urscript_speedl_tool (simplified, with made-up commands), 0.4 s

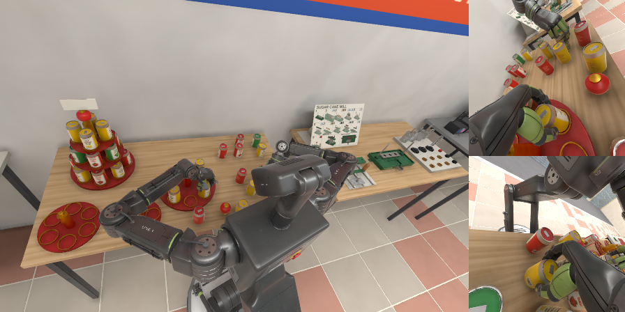R 337 906 691, -1 100 0, -42 0 -91, 45, tips 15 15 124, 24 75 125, 7 76 125, -11 42 57, -22 41 53. L 8 886 624, 0 100 -1, -72 0 -69, 45, tips 15 -16 124, 24 -75 125, 6 -77 125, -10 -42 58, -22 -41 53. Base. Camera 972, 12 71 69, 99 -17 0

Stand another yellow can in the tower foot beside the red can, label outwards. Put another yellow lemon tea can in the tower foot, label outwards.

right: speedl(in_tool([0.000, 0.001, -0.016, 0.00, 0.00, 0.01]), a=5)
right: rq_move(175)
right: set_thumb([0.000, 0.000, 0.000])
right: set_index([0.000, 0.000, 0.000])
right: set_middle([0.000, 0.000, 0.000])
right: set_ring([0.000, 0.000, 0.000])
right: set_little([0.000, 0.000, 0.000])
left: speedl(in_tool([0.000, 0.000, 0.002, 0.00, 0.00, 0.00]), a=5)
left: rq_move(175)
left: set_thumb([0.000, 0.005, 0.001])
left: set_index([0.000, -0.002, 0.000])
left: set_middle([0.000, 0.000, 0.000])
left: set_ring([0.000, 0.000, 0.000])
left: set_little([0.000, 0.000, 0.000])
set_base([0.000, 0.000, 0.000])
